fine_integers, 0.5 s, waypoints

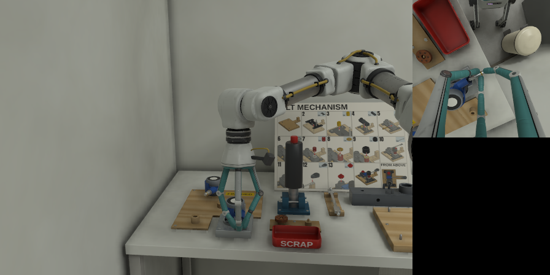R 512 -174 830, -4 9 -100, 57 82 5, 10, tips 0 -11 199, 10 6 199, -11 6 199. Base. Camera 64 679 1277, 52 -82 -23, -85 -52 -3
51196,-17374,82951,-9205,-29338,-1152,1024,0,-1051,19925,1001,573,19907,-1109,579,19925,0,0,0

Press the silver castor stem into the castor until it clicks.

51244,-17506,82998,-9197,-29343,-1139,0,0,-605,19713,409,347,19706,-311,64,19620,2,27,-3
